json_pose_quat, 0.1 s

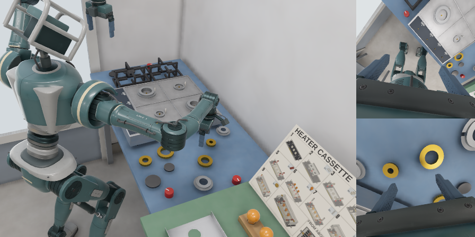R 374 -525 100, 0 0 -100, -98 -18 0, 85. L 352 22 462, 0 0 -100, 0 -100 0, 110. Base. Camera -634 -951 1066, 68 38 -62, 53 -85 6
{"right": {"position": [0.374, -0.525, 0.100], "rotation": [0.000, -0.769, 0.639, 0.001], "gripper": 0.085}, "left": {"position": [0.352, 0.022, 0.462], "rotation": [0.000, 1.000, 0.000, 0.000], "gripper": 0.110}, "base": [0.000, 0.000, 0.000]}

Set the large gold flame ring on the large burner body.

{"right": {"position": [0.338, -0.555, 0.080], "rotation": [-0.001, -0.769, 0.639, 0.002]}}
